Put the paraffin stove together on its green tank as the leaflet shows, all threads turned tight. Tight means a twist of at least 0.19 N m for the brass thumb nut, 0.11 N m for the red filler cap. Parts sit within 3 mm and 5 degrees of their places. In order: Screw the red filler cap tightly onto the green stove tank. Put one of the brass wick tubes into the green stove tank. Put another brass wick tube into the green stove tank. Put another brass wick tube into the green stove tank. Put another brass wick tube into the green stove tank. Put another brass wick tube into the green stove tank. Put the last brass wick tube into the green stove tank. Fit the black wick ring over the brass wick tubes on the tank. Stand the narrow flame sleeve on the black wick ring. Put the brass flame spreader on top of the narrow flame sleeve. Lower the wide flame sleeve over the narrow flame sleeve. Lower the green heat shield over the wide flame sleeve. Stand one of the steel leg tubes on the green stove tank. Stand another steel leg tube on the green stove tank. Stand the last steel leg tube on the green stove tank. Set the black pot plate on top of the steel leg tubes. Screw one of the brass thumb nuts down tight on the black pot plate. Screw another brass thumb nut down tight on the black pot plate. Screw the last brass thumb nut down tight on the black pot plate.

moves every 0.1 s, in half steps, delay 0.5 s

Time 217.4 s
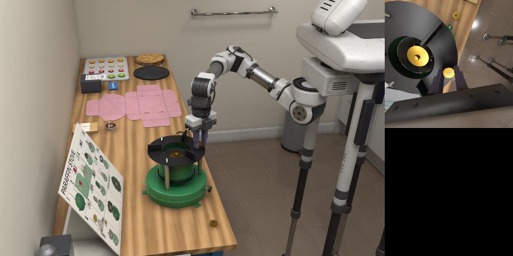C529 R509704576499600500583501555025e543650661

R498500500500624500500e500502500
R498500500500622500500e500500500
R498500500500622500500e494514501
R498500500500624500500
R498500500500624500500e498506500
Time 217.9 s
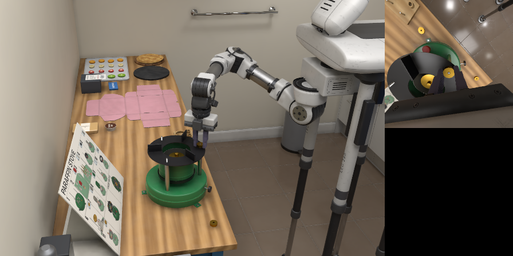C529 R509704576499600500589500455025e543650661

R498500500500624502500e500500498
R498500500500622500500e498506500
R498500500500622500500e500498498
R498500500500622500500
R498500502500624500500e508480499
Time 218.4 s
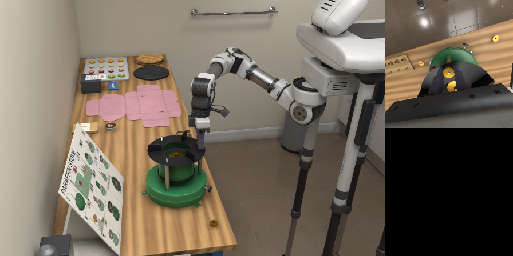C529 R509704576500600499494499400025e543650661

R498500502500598500500e500500500
R498500502500554500500
hold
hold
hold
